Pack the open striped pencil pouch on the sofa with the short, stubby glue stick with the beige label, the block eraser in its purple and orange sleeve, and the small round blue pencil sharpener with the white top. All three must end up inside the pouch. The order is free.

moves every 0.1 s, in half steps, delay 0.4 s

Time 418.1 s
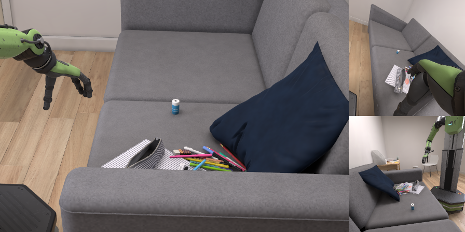C532 R430688565500600500572500569096t515488623i521606624m504606625r487607622e385604489

hold
Rm500498500
Ri498500500m500481499r500489501
Ri496500500m500456485r500458494
Ri495500500m502446462r502437467
Rm502461457r503451448
Ri498500500m502484471r502480459
Rr501497481
Rm500499494r500499493
Rt500501500i500499500m500500495r500500495
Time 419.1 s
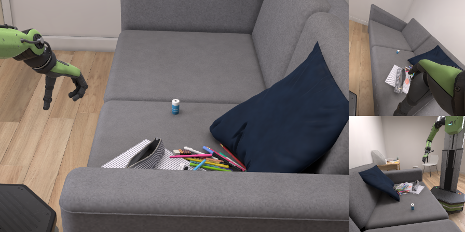C532 R430688565500600500572500569073t515488623i516604624m505547590r489542589e385604489

R515500508497502499500t500509501i500491501
R539500517494508494500t500514501i500488501
R563496530491514492500t500511501i500491501
R581492541491518490500t500515501i500485501m500500499r500501498
R590486548490520489500t500504500i500495500m501500500r500501500
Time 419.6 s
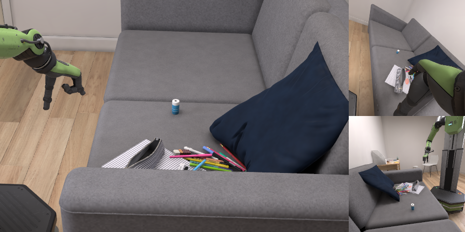C532 R431688565501600499573500569066t515491624i515601625m506544575r490540567e385605489

R594478555489520491500t500513500i500488500m500500499r500500499
R593472560490522495500t500498500i500503500m500500501r500500501
R594466562491522497500
R593466560492522501500
R593466560492520503500
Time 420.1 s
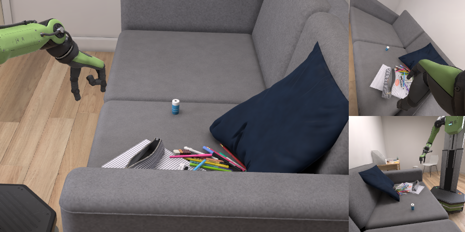C532 R451685575508599490583499556041t515508625i515585626m507544574r490541566e390621504

R593468560495518504500
R593470560497518505500
R593472560498516507500
R593470560499514509500
R593468560499512509500
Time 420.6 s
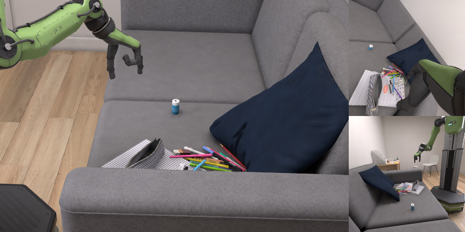C532 R474677591504598482592503540045t515505625i515588626m506544575r490540566e405635532

R592466560501510510500
R585462560501510510500
R577456561502508512500
R562454555501506510500
R547456548503502508500
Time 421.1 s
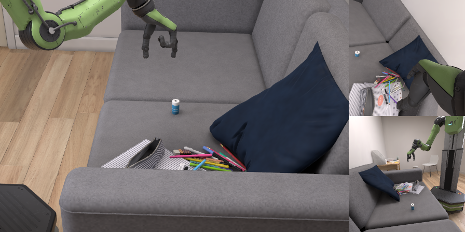C532 R498670607493598481595512528045t515505625i515588626m506544575r490541566e425632559

R528470529502502506500
R513486513
hold
hold
hold
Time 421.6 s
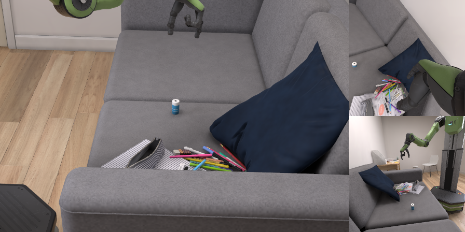C532 R512659621483597483595521524045t515505625i515588626m506544575r490541566e440620578

hold
R500506500e499508498
R500514500e499516498
R500522500e499524498
R500526500e499528498
R500534500e499536498
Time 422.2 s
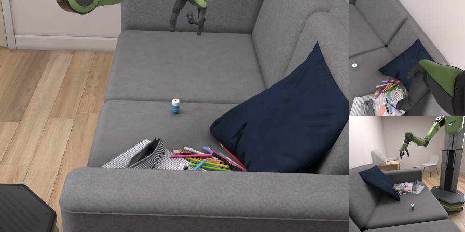C532 R513659621483597483595521524045t515505625i515588626m506544575r490541566e440620578

R498540501e499542498
R498546501e497546499
R500552500e497546499
R500556500e497546499
R501548502e498544501
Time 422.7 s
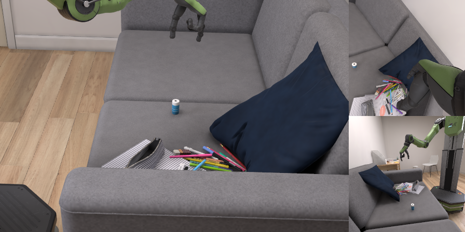C532 R513666621483597483595521524045t515505625i515588626m506544575r490541566e440628578

R501544502e500544500
R500544500e500546500
R500546500e499548498
R500544500e499546498
R500544500e499546498
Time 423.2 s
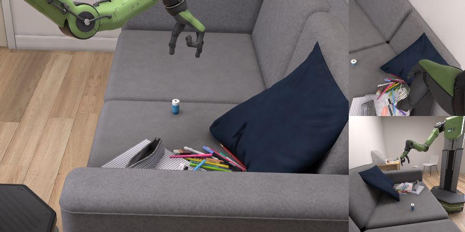C532 R513679621483597483595521524045t515505625i515588626m506544575r490541566e440640578

R500546500e499546498
R500548500e499546498
R500544500e500544500
R498544501e500544500
R498542501e500544500
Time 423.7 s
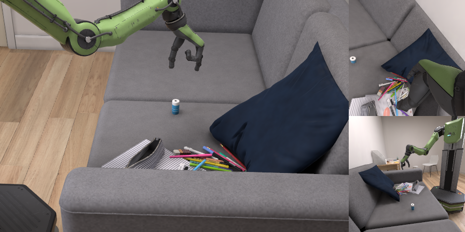C532 R513692621483597483595521524045t515505625i515588626m506544575r490541566e440652578

R500542500e500544500
R501544502e500544500
R501544502e500544500
R500546500e500546500
R500546500e499546498
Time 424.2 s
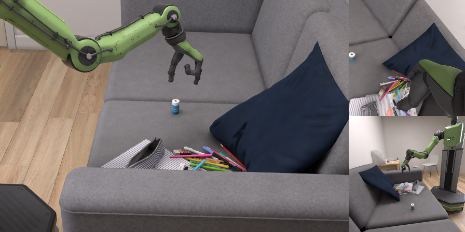C532 R512703621483597483595521524045t515505625i515588626m506544575r490541566e440664578

R500544500e499546498
R500544500e499546498
R500546500e499546498
R500546500e497546499
R498546501e497546499
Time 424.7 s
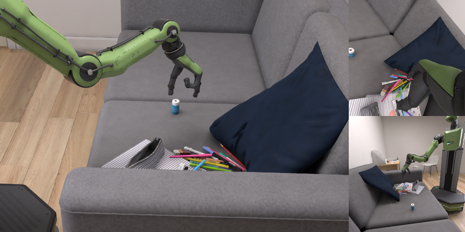C532 R513715621483597483595521524045t515505625i515588626m506544575r490541566e440676578

R498542501e500544500
R500542500e500544500
R501544502e500544500
R500546500e500546500
R500546500e500546500
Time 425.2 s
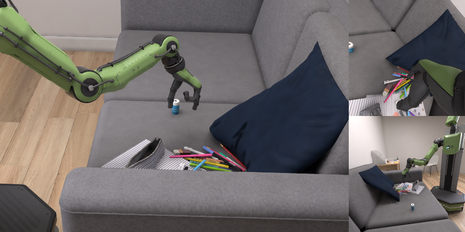C532 R512727621483597483595521524045t515505625i515588626m506544575r490541566e440687578

R500546500e499546498
R500544500e500544500
R500544500e500544500
R500542500e500544500
R500542500e500544500
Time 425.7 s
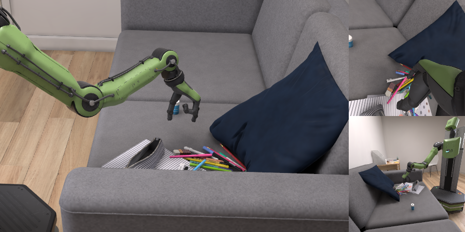C532 R513739621483597483595521524045t515505625i515588626m506544575r490541566e440699578

R500538500e500544500
R500532500e502542499
R501524502e500532500
R501516502e500520500
R498510501
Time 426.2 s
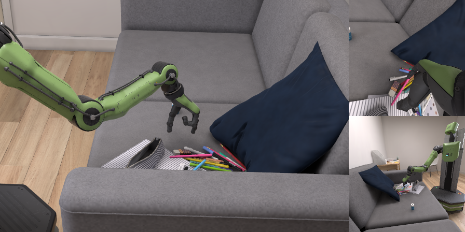C532 R513750621483597483595521524045t515505625i515588626m506544575r490541566e440711578

hold
hold
R500502500
hold
hold
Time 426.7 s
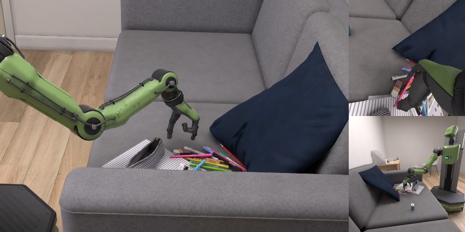C532 R513755621483597483595521524045t515505625i515588626m506544575r490541566e440716578

R502522499503500497500t500502500i500498500
R504544499504502494500i500497500m500500499r500500499
R504554499505502496500t500500499i500499500r500499500
R502548499505500496500t500501500i500498500
R500538500t500508500i500492500m500500498r500500498
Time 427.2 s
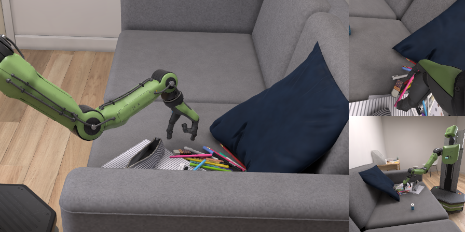C532 R513756621484597484595520524045t515506625i515588626m506544575r490541566e440716578

R499532498502500499500t500502500i500499500m500500501r500501500
R499526498t500499500i500503500m500500501
R499520498r500500501
R497514499
hold
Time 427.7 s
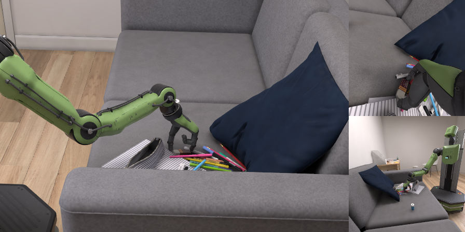C532 R513768621486598487596517524036t515511625i515582626m506544573r490540565e437719577

hold
hold
Rt500503500i500498500
Rt500504500i500497500
Rt500504500
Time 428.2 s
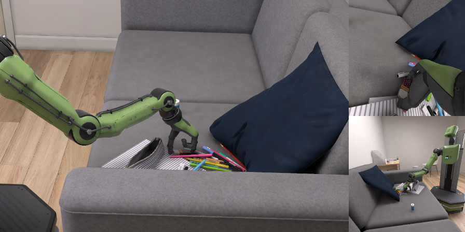C532 R513770621487598488596516524042t515508625i515585626m506544574r490540566e437719577

Rt500503500i500496500
Rt500498500
Rt500502500i500497500
Rt500508499i501492499m500500497r500500498
Rt500514498i501486499r500500497
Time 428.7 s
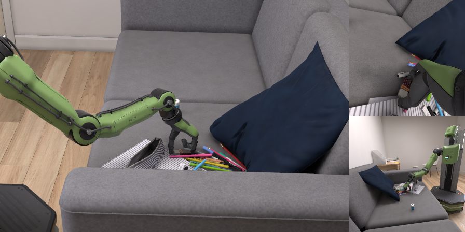C532 R513770621487598488596516524038t515511625i515585626m506544574r490540566e437719577

Rm500500497r500500497
R500504500t501516498i501485499m500500497r500500497
Rm500500497r500500497
Rt501516499m500500497r500500497
hold
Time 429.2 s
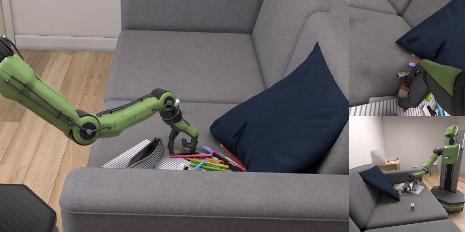C532 R513770621486598487596516524036t515512624i515582625m506544571r490540563e437719577

R499500498m500500497r500501497
R500488500
R500468500i502485498m500500497r500501498
R499442498497498499500
R494426494495496497500t501515498m500501498r500501499
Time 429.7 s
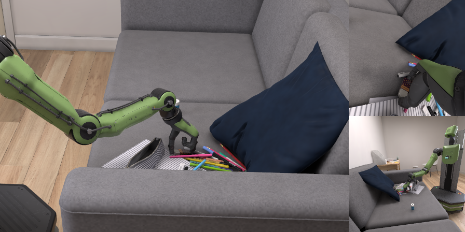C532 R513770621486598487596517524034t515513625i515582625m506544567r490541559e437719577

R479416482489486497500
R461414471480476498500
R444420459476468497500
R431434451472464499500
R420460444470460499500
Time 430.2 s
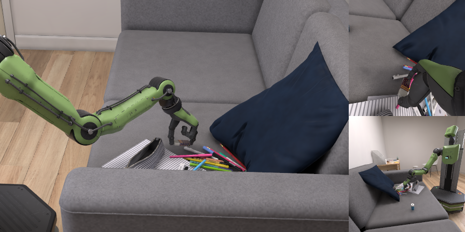C532 R511756619488598483595516527035t515513625i515581625m506545563r490542557e438719575

R417482441468456500500
R422506444469456502500
R430520447472458503500
R442526458478466503500
R453520467484474501500
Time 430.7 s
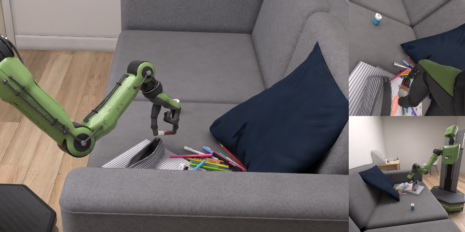C532 R494741605501591458582523552035t515513625i515581625m506545563r490542556e432725564

R475510483490486501500
R492504494496494501500
hold
hold
R500522500
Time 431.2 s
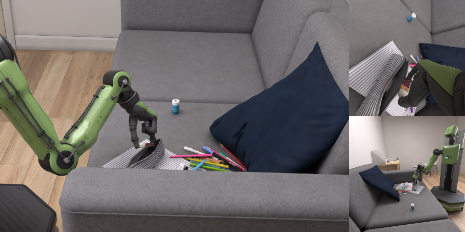C532 R481745594514582445565534568035t515513625i515581625m506545563r490542556e422730553

R501544502503500501500
R499560503503500503500
R501560502
R500554500503498501500
R500546500503498501500
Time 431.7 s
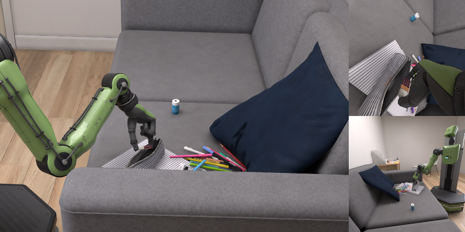C532 R481750595514582445564535568035t515513625i515581625m506545563r490542556e421731552

R497538499t502515498i500486499r500501499
R497528499t501516498i501485499
R498516501t500511498i501489499m500500502r500499502
Rt499501500i501497500m500499507r500499505
Rt499495500i500503500m500500508r500497507
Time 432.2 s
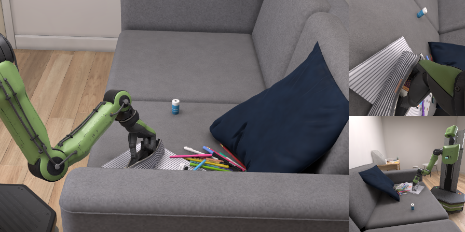C532 R481763595512584447563535569035t516513625i515581625m506545563r490543556e416733550

R500500500500500500500t500495500i500505500m500500506r500498507
Rt500496500m500500505r500499505
Ri500503500m500499503r500500503
Rt500499500
hold
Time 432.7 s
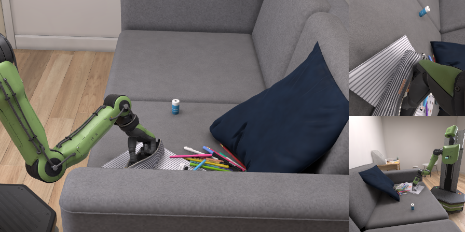C532 R481765595512584447563534570040t515509625i515584625m506544571r490540563e415733550

Rt500501500
Rt500506500i500494500m500500499r500500499
Rt500512500i501488500m500500497r500500497
Rt501514499i501485499
Ri501490499m500500497r500500497
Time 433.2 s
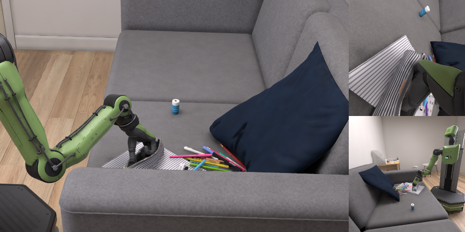C532 R481765595512584447563534569043t515507625i515587625m506543574r490540566e415733550

R500484500t500505499m500500497r500500497
R503458501497500499500t499493501i499508501m500500503r500500503
R503430501497502497500t499485501i499518501
R500428500497502497500i500513500m500500504
R498458501
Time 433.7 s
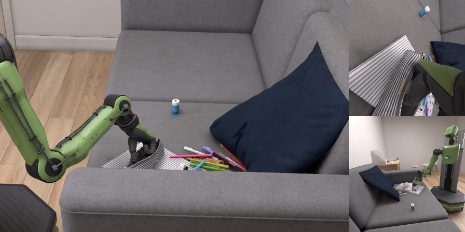C532 R481764595512584447563534569020t516522624i516571625m506544570r490540562e415733550

R500486500
hold
R500498500t500499500
R518460496501512497500t500491500i499509501
R546406491502528493500t500487500i499514501
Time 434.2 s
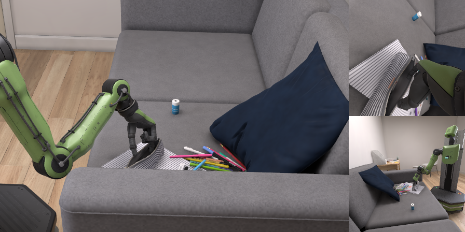C532 R481752595513583446564534568042t515508625i515586625m506543574r490540566e420731552

R573394484507542489500
R587420476511552488500
R594452471515556487500
R596468472518554486500
R597490474521552487500
